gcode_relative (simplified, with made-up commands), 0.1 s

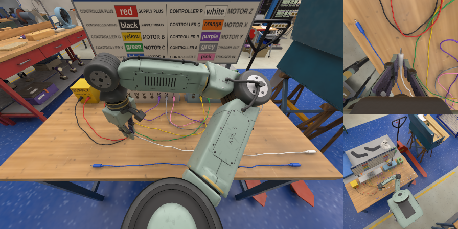R 496 162 106, 1 3 -100, 92 -40 0, 11. Base. Head 0 46. Camera 236 0 477, 69 0 -72, 0 -100 0

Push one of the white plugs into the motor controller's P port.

G91 G1 X14.2 Y0.5 Z2.7 A0.0 B-0.3 C-4.1 S0.0
